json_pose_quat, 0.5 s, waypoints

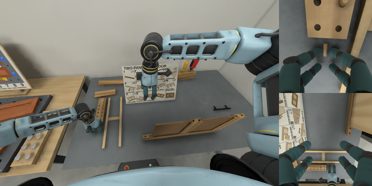R 416 -78 305, 0 0 -100, -100 -1 0, 56, tips 19 -36 131, 19 36 131, -19 36 131, -19 -36 131. L 358 256 17, -10 0 -100, 4 -100 0, 15, tips 19 15 131, 19 -16 131, -19 -16 131, -19 15 131. Base. Camera 128 -8 663, 62 -7 -78, -10 -99 0
{"right": {"position": [0.416, -0.078, 0.305], "rotation": [0.001, -0.712, 0.702, 0.002], "gripper": 0.056, "thumb": [0.019, -0.036, 0.131], "index": [0.019, 0.036, 0.131], "middle": [-0.019, 0.036, 0.131], "ring": [-0.019, -0.036, 0.131]}, "left": {"position": [0.358, 0.256, 0.017], "rotation": [0.000, -0.999, -0.020, 0.049], "gripper": 0.015, "thumb": [0.019, 0.015, 0.131], "index": [0.019, -0.016, 0.131], "middle": [-0.019, -0.016, 0.131], "ring": [-0.019, 0.015, 0.131]}, "base": [0.000, 0.000, 0.000]}

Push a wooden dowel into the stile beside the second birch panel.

{"right": {"position": [0.417, -0.077, 0.305]}, "left": {"position": [0.359, 0.256, 0.015], "rotation": [0.000, -0.998, -0.020, 0.052], "gripper": 0.003, "thumb": [0.018, 0.008, 0.131], "index": [0.019, -0.010, 0.131], "middle": [-0.019, -0.007, 0.131], "ring": [-0.019, 0.008, 0.131]}}
